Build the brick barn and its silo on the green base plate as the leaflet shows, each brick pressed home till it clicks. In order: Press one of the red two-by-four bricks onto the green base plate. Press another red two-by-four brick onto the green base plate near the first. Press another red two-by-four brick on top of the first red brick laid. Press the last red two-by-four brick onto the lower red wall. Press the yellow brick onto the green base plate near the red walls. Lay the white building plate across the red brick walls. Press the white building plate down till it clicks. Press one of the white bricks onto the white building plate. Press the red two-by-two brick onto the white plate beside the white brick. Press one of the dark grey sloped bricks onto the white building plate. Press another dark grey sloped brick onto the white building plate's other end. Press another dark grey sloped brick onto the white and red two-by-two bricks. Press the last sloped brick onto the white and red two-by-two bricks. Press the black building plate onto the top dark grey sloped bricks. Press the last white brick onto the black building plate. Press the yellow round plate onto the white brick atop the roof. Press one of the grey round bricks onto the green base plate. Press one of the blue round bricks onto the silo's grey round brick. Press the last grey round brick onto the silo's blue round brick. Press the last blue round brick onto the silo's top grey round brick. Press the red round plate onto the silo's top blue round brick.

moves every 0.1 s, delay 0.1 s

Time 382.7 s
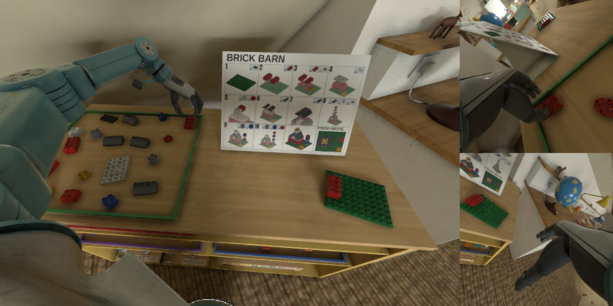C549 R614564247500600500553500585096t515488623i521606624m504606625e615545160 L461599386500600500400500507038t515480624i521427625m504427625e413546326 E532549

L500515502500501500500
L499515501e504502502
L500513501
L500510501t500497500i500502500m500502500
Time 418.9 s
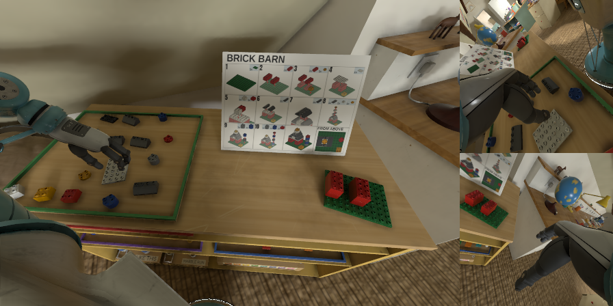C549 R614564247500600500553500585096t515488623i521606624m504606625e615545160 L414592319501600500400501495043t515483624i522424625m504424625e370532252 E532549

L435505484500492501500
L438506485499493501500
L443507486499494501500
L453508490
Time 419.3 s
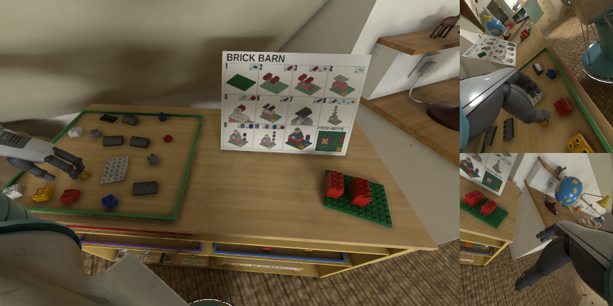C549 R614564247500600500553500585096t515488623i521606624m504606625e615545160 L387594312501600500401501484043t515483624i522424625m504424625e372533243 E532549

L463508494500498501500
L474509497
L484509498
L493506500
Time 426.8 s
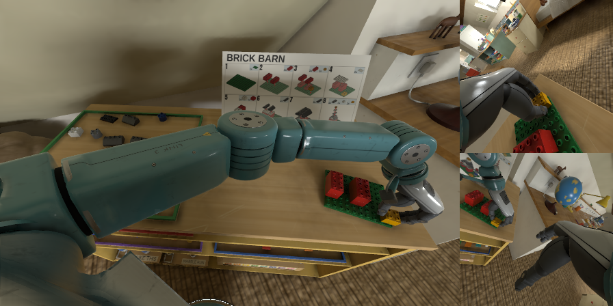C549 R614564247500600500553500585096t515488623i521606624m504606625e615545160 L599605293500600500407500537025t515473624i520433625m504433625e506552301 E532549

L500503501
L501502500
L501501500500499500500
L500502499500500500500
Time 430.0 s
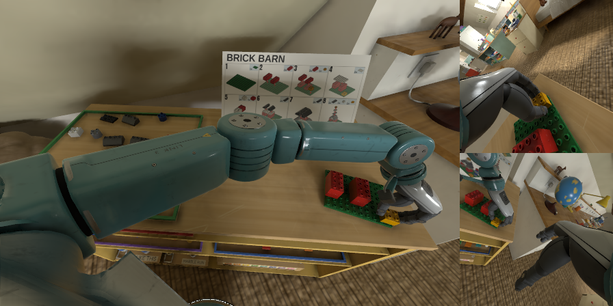C549 R614564247500600500553500585096t515488623i521606624m504606625e615545160 L599606293501600500407501537025t515473624i519433625m504433625e505553302 E532549

L500502500
L501502500
L501502500500499500500
L501501499500500500500
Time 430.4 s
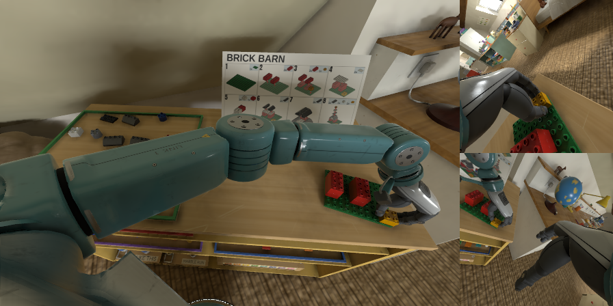C549 R614564247500600500553500585096t515488623i521606624m504606625e615545160 L599607293502600500407502537025t515474624i520433625m504433625e506554302 E532549

L500502499500501500500
L500506499
L499510500500500500500
L499513500
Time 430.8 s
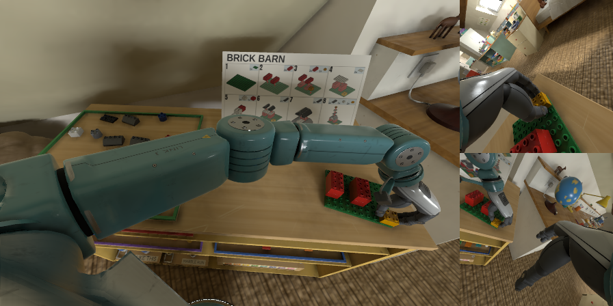C549 R614564247500600500553500585096t515488623i521606624m504606625e615545160 L599607293502600500407502538025t515474624i519433625m504433625e506554301 E532549

L499514500e500503499
L499514500
hold
hold
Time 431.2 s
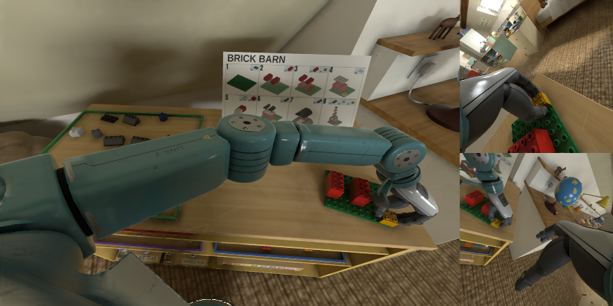C549 R614564247500600500553500585096t515488623i521606624m504606625e615545161 L600608293503600500407503537025t515474624i519434625m504433625e506554302 E532549

hold
L499507500t502482495i501512497m500506498
L500501500t501500500i500501500m500501500
L500500500t500501500i500499500m500499500
Lt500501500i499498500m500498500
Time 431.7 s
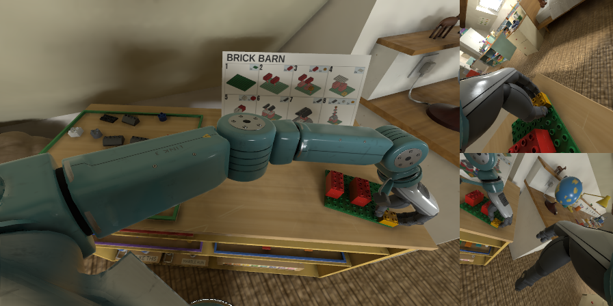C549 R614564247500600500553500585096t515488623i521606624m504606625e615545160 L599607293502600500407502537027t515476624i520433625m504433625e506553302 E532549

Lt500501500i499498500m500498500
L500499500t500502500i500498500m500497500
L500493500500500501500t500507500i501492500m500493500
L500486500500500502500i501494500
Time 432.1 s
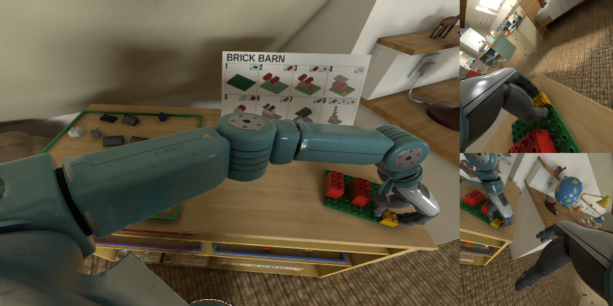C549 R614564247500600500553500585096t515488623i521606624m504606625e615545160 L599606293502600500407502537034t515478624i519429625m504428625e506553302 E532549

L500483500t500504500i501496500m500496500
L500484500
L500490500i501500500
Lt500499500
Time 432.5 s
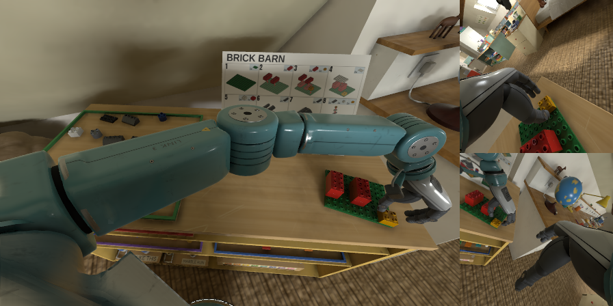C549 R614564247500600500553500585096t515488623i521606624m504606625e615545160 L599600293500600500407500537043t515482624i521425625m504424625e506549302 E532549

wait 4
L500501500
hold
hold
hold
Lt500501500i500498500m500501500
Lt500507502i499491502m500509497
Lt500518501i497480501m501525480
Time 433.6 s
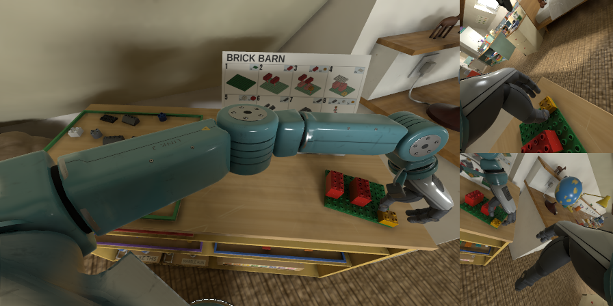C549 R614564247500600500553500585096t515488623i521606624m504606625e615545160 L599600293500600500407500537044t515483624i521422626m504427624e506549302 E532549

Lt500526500i495476499m502530459
Lt500523498i495480497m502522459
Li497489497m501507474
Lt501506498m501500488
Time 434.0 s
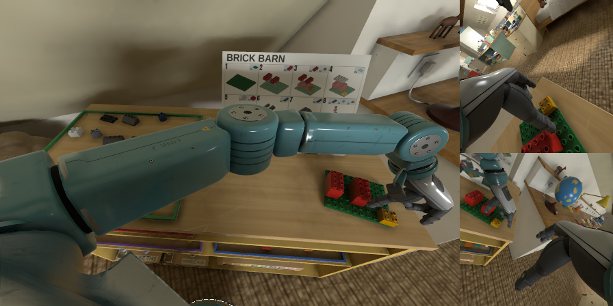C549 R614564247500600500553500585096t515488623i521606624m504606625e615545160 L599600293500600500407500537068t514510624i516397625m506457581e506549302 E532549

Lm500500494
Lm500500496
Lt500501500
hold
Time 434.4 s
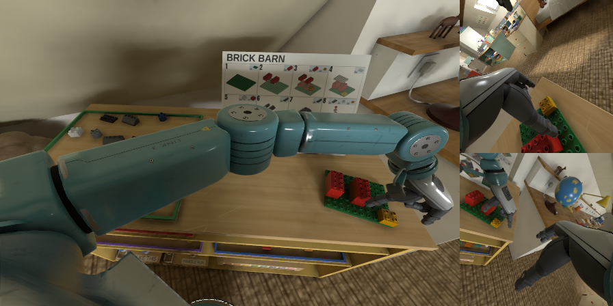C549 R614564247500600500553500585096t515488623i521606624m504606625e615545160 L599600293500600500407500537070t515512623i515396624m506456575e506549302 E532549

hold
hold
hold
L494492502t500495502i500506501
L486484504t500489502i500512501
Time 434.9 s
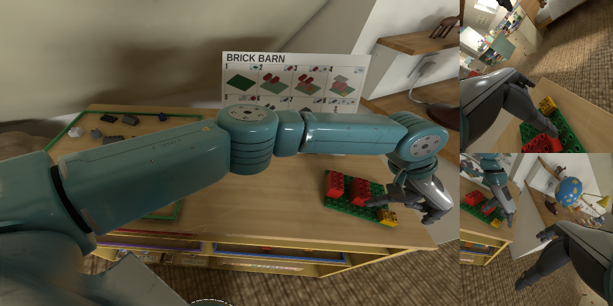C549 R614564247500600500553500585096t515488623i521606624m504606625e615545160 L599600293500600500407500538071t515512623i515397625m506456575e505549304 E532549

L469481509500498500500t500489501i500512500
L452483513500497501500t500489500e454489546
L441487517500497501500t500491496i500507490e444490546
L437491518499498500500t500490490i500508488e439494540
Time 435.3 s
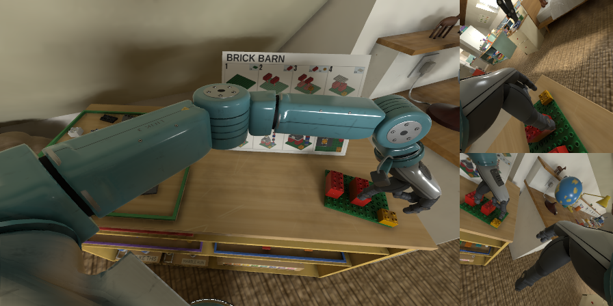C549 R614564247500600500553500585096t515488623i521606624m504606625e615545160 L583592297500600501406500535050t515499624i516411625m506456575e488545321 E532549

L436495519499498500500t500490486i500504492
L436498520t500498494i500503492
L436499521500499501500t500497494i500501497
L436500521499499502500t500497499i500504497m500500499e436498512
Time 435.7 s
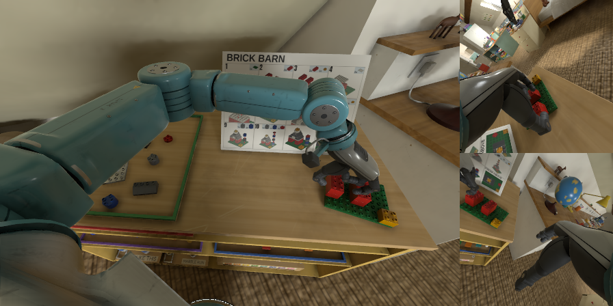C549 R614564247500600500553500585096t515488623i521606624m504606625e615545160 L556590305501600500405501532036t515489614i516419613m506456574e460545332 E532549

L436501521499498502500t500498496i500500499m501500500e435497506
L436501521500498501500t500497499i500502500m500500499e434499500
L436502520500498501500t500496499i500504499m500500497e433500494
L436503519499497501500t500500499i500499499m499500500e433498487
